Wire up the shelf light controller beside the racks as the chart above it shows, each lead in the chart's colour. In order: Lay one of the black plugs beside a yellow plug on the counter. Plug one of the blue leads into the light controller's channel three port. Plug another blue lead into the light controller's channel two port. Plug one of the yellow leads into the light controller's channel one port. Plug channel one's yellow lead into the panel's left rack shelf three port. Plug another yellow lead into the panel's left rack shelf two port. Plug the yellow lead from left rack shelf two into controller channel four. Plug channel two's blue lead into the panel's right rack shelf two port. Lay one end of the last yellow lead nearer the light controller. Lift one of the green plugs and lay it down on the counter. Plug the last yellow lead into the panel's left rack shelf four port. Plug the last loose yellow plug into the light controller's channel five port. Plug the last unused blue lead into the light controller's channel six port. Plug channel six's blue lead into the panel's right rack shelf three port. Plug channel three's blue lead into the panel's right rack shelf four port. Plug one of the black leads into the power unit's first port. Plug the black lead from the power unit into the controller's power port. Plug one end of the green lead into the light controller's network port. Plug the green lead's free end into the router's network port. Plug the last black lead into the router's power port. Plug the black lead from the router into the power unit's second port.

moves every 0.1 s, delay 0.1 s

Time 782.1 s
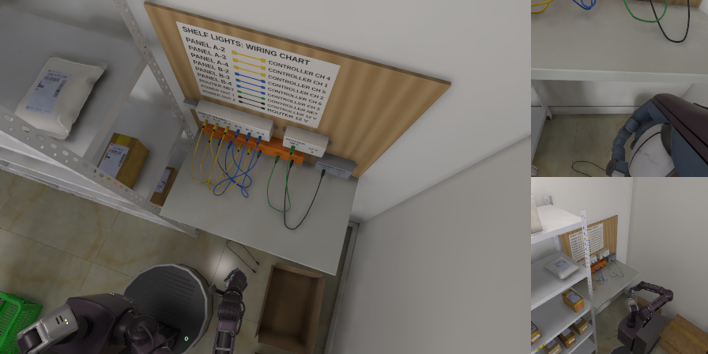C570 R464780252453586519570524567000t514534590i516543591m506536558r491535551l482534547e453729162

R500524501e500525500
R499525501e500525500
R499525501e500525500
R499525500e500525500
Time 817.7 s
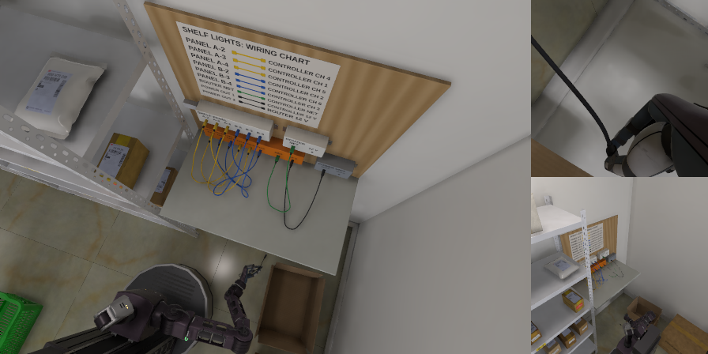C570 R489904260594520526472508596001t509528605i514548607m505537555r492535549l482534545e471841186

R500477500e500478500
R500478500e500478500
R500478500e500478500
R500479500e500479501
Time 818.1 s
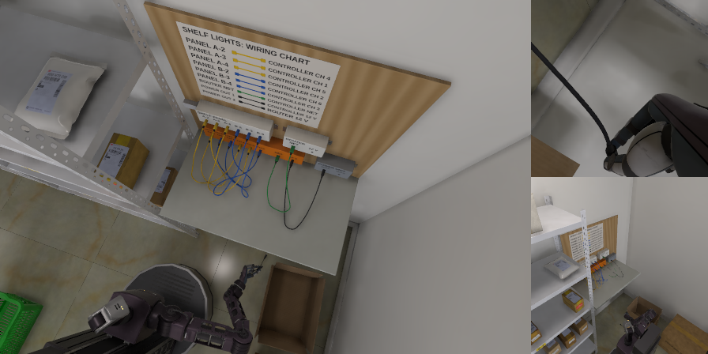C570 R489895260594520526472508596001t510528605i514548607m505537555r492535549l482534545e471832186

R500477500e500477500
R499477500e500477500
R499478501e500478500
R499478501e500479500
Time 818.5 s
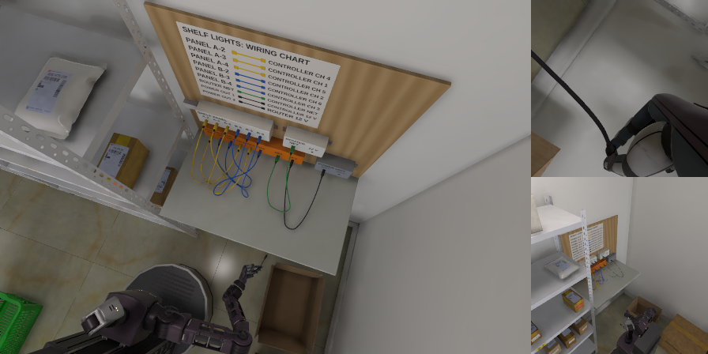C570 R489886260594520526472508596001t510528605i514548607m505537555r492535549l482534545e471823186

R500478500e500479500
R500477500e500477500
R500476500e500476500
R499477501e500477500
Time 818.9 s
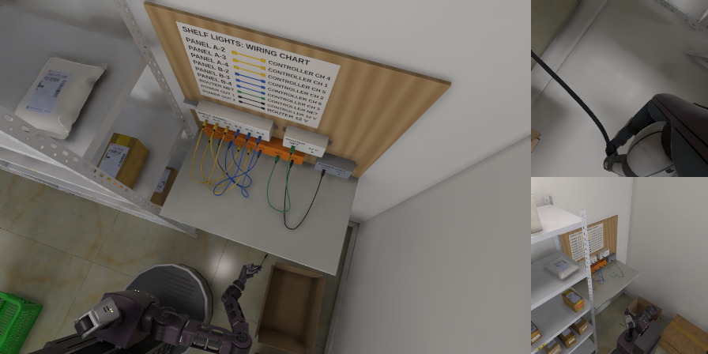C570 R489877260594520526472508596001t510528605i514548607m505537555r492535549l482534545e471814186

R499477500e500478500
R500477500e500478500
R500477500e500477500
R500477501e500477500
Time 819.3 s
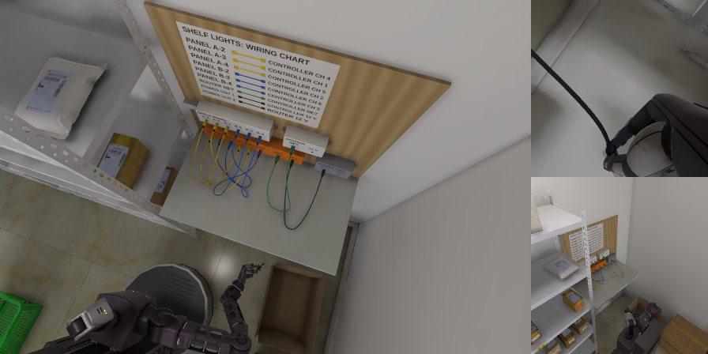C570 R489868260594520526472508596001t510528605i514548607m505537555r492535549l482534545e471805186

R499476501e500477500
R499477500t503510497e500477500
R499476500e500476500
R500477500e500476500
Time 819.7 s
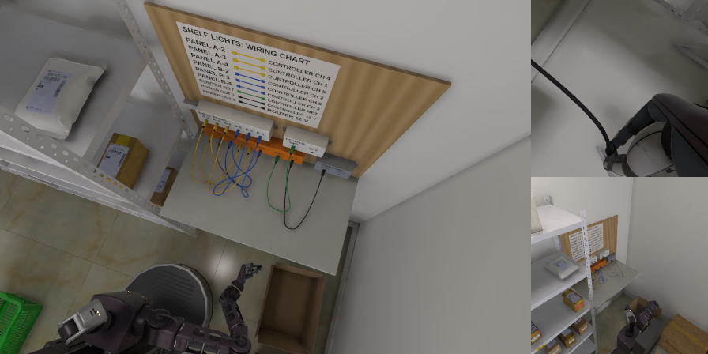C570 R489859260594520526472508596001t511528605i514548607m505537555r492535549l482534545e471796186

R500475501e500476500
R500475500e500475499
R499476500e500476499
R499478500e500478500
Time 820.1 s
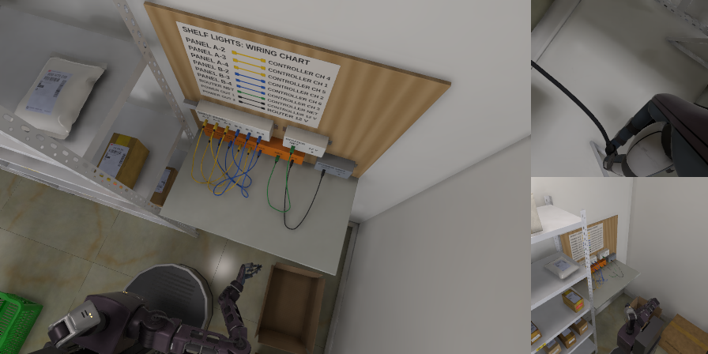C570 R489849260594520526472508596001t511528605i514548607m505537555r492535549l482534545e471786186

R499477501e500477500
R500476500e500477500
R500477500e500477500
R499479500e500478500
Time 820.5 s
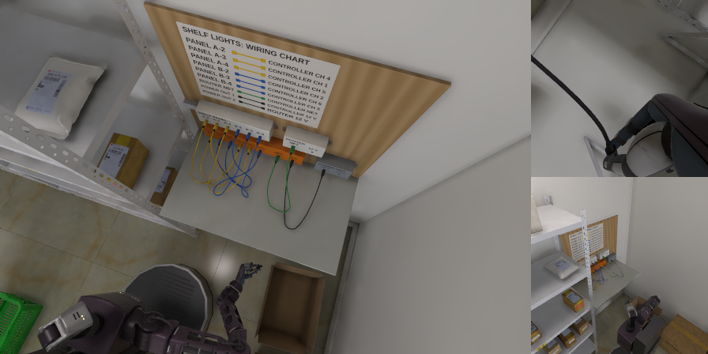C570 R489840260594520526472508596001t511528605i514548607m505537555r492535549l482534545e471777186

R499481501e500480502
R499483500e500482502
R500487500e500485502
R499490500
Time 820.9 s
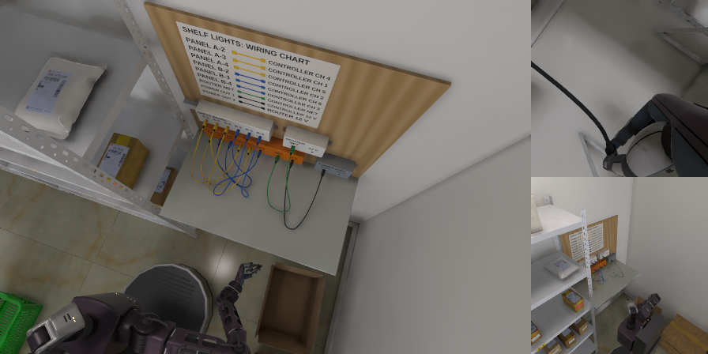C570 R489833260594520526472508596001t511528605i514548607m505537555r492535549l482534545e471769187

R499494501
hold
hold
hold
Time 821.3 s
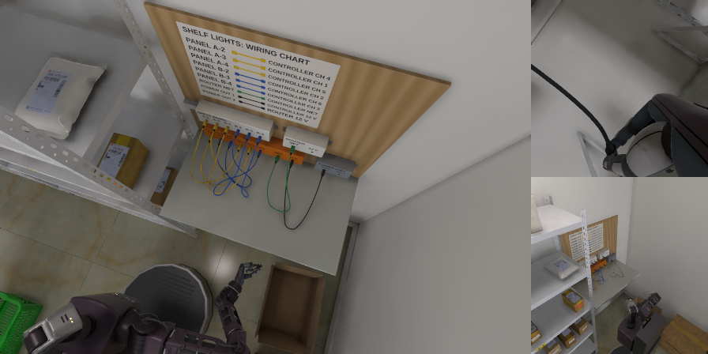C570 R489831260594520526472508596001t511528605i514548607m505537555r492535549l482534545e471767187

hold
hold
hold
hold
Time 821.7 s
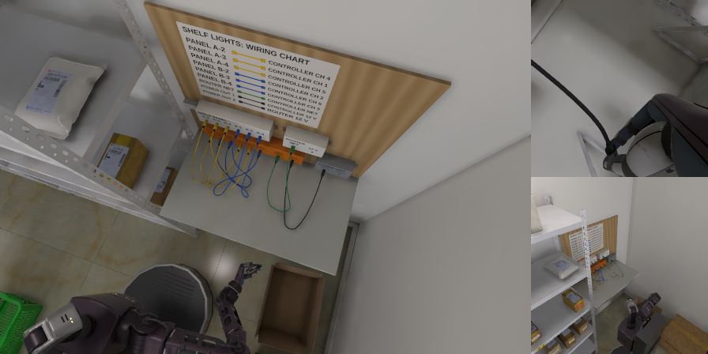C570 R489831260594520526472508596001t511528605i514548607m505537555r492535549l482534545e471767187

R500498500e500497500
R500494500e500494500
R499490500e500489500
R499485500e500485500
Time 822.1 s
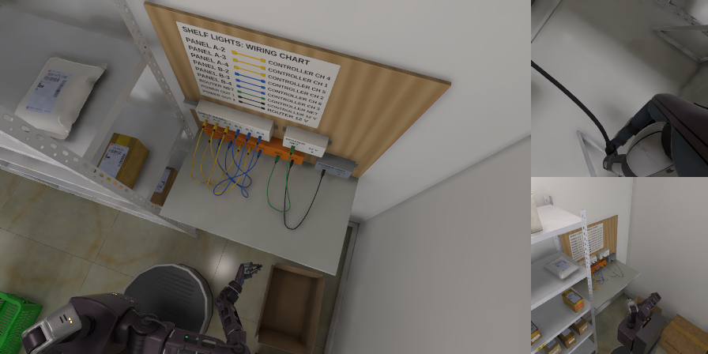C570 R489830260594520526472508596001t511528605i514548607m505537555r492535549l482534545e471766187

R499481501e500481500
R500476501e500477500
R499473500e500474499
R499469500e500471497
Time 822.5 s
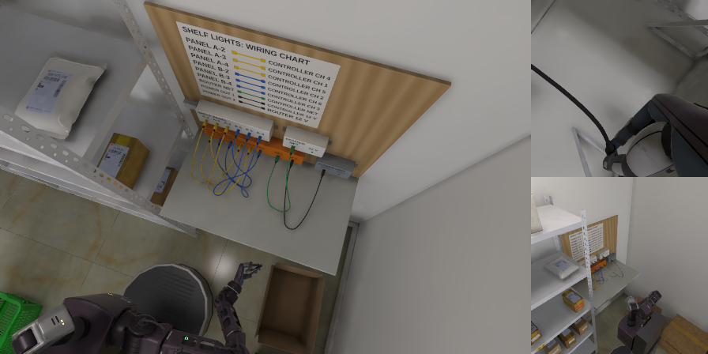C570 R489822260594520526472508596001t511528605i514548607m505537555r492535549l482534545e471759187

R499473500e500474498
R500476501e500476499
R500478500e500477500
R499476500e500476500
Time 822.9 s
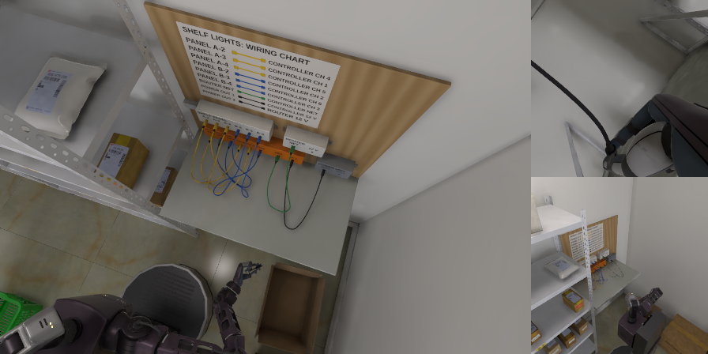C570 R489811260594520526472508596001t511528605i514548607m505537555r492535549l482534545e471748186

R499474500e500475499
R499475501e500476500
R499476501e500476500
R499477500e500476500
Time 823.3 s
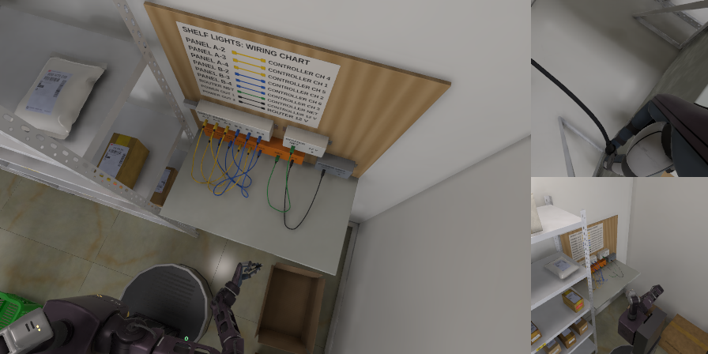C570 R489801260594520526472508596001t511528605i514548607m505537555r492535549l482534545e471738186

R500475500e500475499
R500476500e500476500
R499476501e500477500
R499477501e500477500
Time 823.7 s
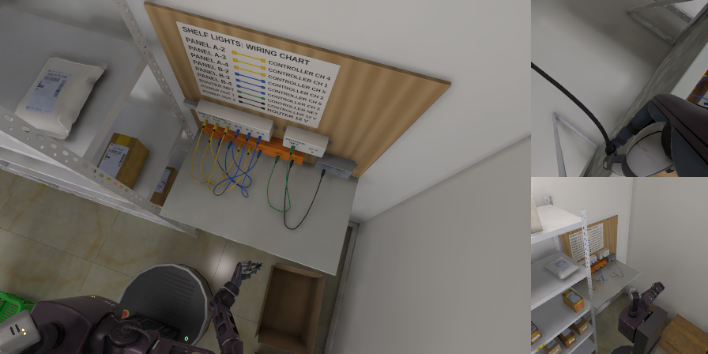C570 R489792260594520526472508596001t511528605i514548607m505537555r492535549l482534545e471729186

R499477500e500477500
R499477500e500476500
R499475500e500475500
R499474501e500475499
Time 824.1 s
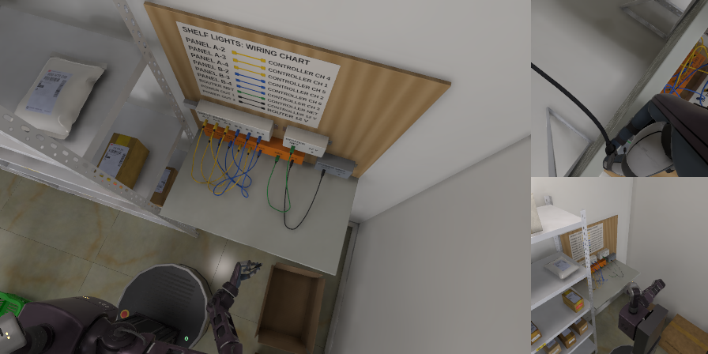C570 R489783260594520526472508596001t511528605i514548607m505537555r492535549l482534545e471720186

R499477501e500477500
R499477500e500477500
R499476500e500476500
R499476500e500476500
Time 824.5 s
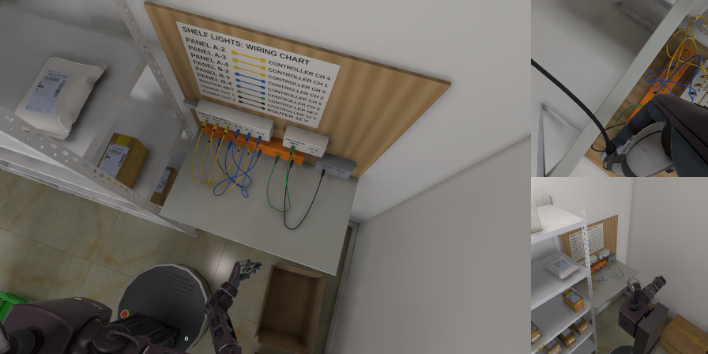C570 R489773260594520526472508596001t511528605i514548607m505537555r492535549l482534545e471710186

R499476501e500476500
R500478501e500477501
R500481500e500479502
R499486500e500484502
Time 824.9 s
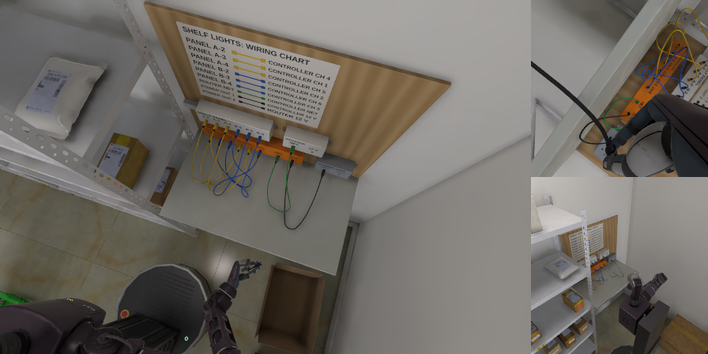C570 R489764260594520526472508596001t511528605i514548607m505537555r492535549l482534545e471701186

R499490501e500491501
R499495501e500496500
hold
hold
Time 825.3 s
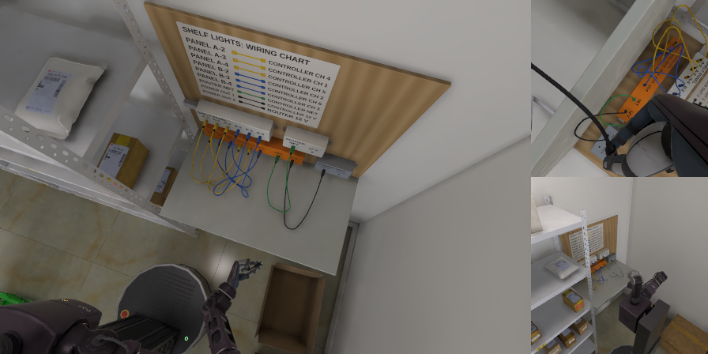C570 R489761260594520526472508596001t511528605i514548607m505537555r492535549l482534545e471697187

hold
hold
hold
hold
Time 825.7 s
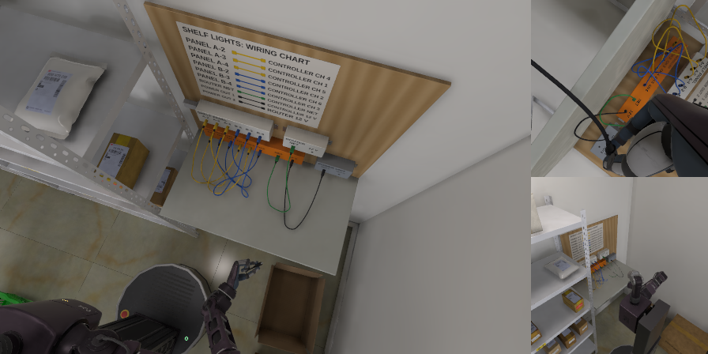C570 R489761260594520526472508596001t511528605i514548607m505537555r492535549l482534545e471697187

hold
hold
hold
hold
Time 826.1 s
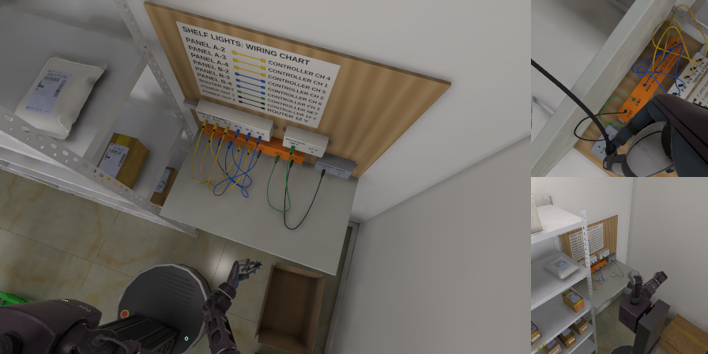C570 R489761260594520526472508596001t511528605i514548607m505537555r492535549l482534545e471696187

hold
hold
hold
hold
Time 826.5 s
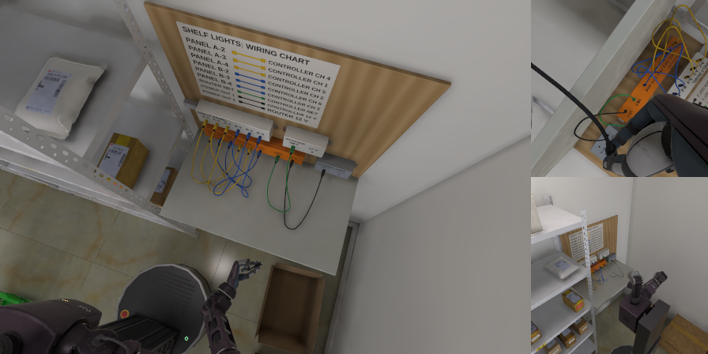C570 R489761260594520526472508596001t511528605i514548607m505537555r492535549l482534545e471696187

hold
hold
hold
hold
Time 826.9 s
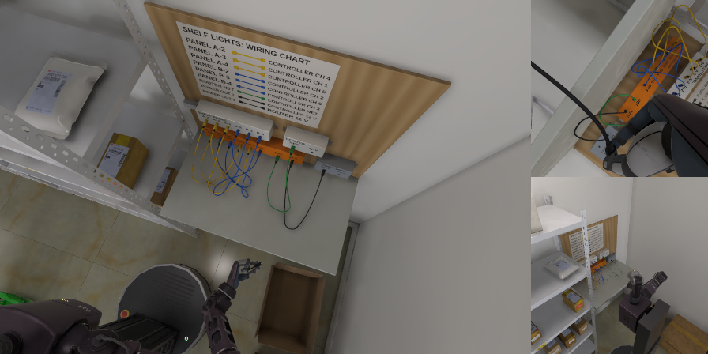C570 R489761260594520526472508596001t511528605i514548607m505537555r492535549l482534545e471696187

hold
hold
hold
hold
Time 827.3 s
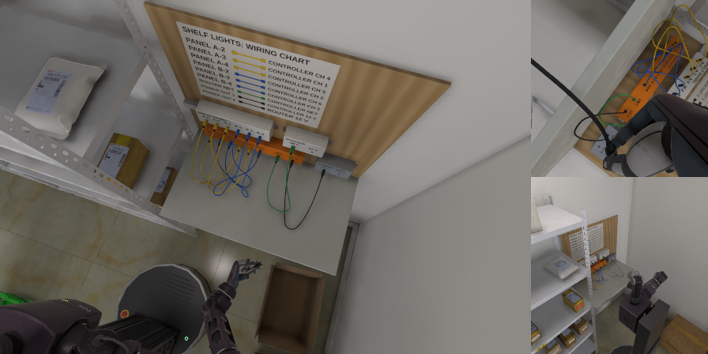C570 R489761260594520526472508596001t511528605i514548607m505537555r492535549l482534545e471696187

hold
hold
hold
hold
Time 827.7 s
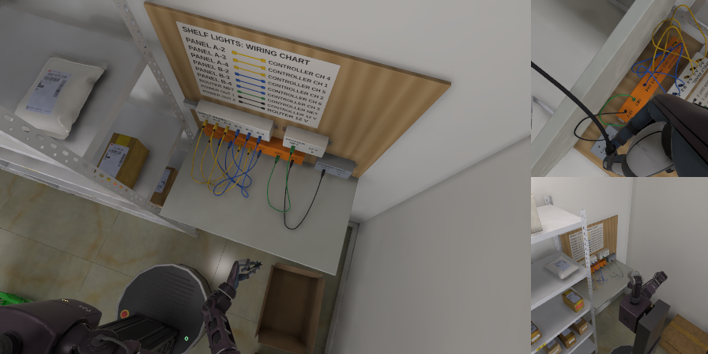C570 R489761260594520526472508596001t511528605i514548607m505537555r492535549l482534545e471696187

hold
hold
hold
hold
